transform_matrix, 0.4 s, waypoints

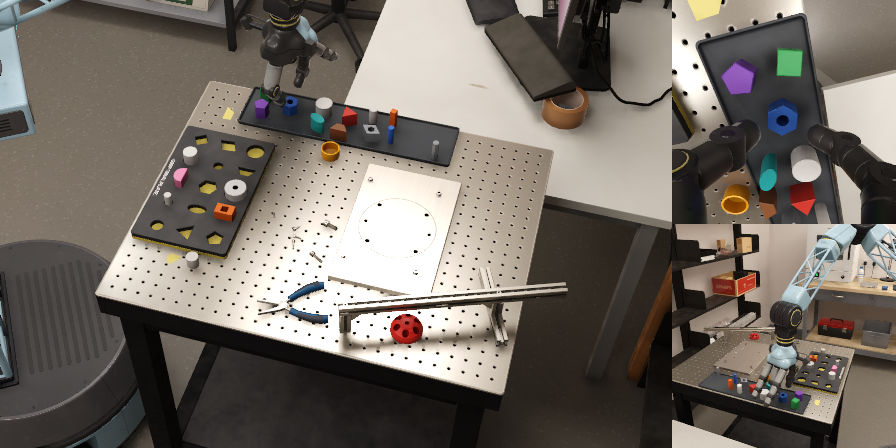R 681 -66 949, 3 2 -100, 77 64 3, 41, tips 0 -33 176, 30 123 158, 0 31 178, -30 122 160. Base. Camera 283 -1594 2383, 20 61 -76, 95 -30 1
matrix: -0.640 0.768 0.028 0.681 0.769 0.639 0.019 -0.066 -0.003 0.034 -0.999 0.949; gripper: 0.041; thumb: 0.000 -0.033 0.176; index: 0.030 0.123 0.158; middle: 0.000 0.031 0.178; ring: -0.030 0.122 0.160
base: 0.000 0.000 0.000

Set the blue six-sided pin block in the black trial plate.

matrix: -0.639 0.768 0.027 0.681 0.769 0.639 0.019 -0.067 -0.003 0.033 -0.999 0.922; gripper: 0.033; thumb: 0.000 -0.028 0.176; index: 0.030 0.125 0.157; middle: 0.000 0.026 0.178; ring: -0.030 0.124 0.157
